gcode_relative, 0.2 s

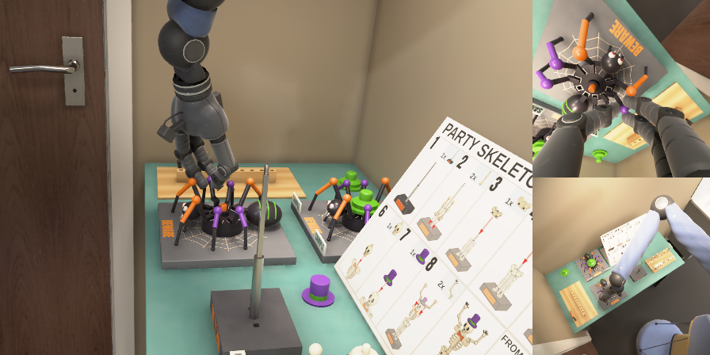R 715 -197 893, 34 5 -94, 5 100 7, 1, tips 0 -13 177, 15 11 178, -15 11 178. Base. Camera 20 -826 1276, 75 55 -37, 61 -79 8

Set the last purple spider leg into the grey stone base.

G91 G1 X0.0 Y0.0 Z0.0 A0.0 B0.0 C0.0 S0.0
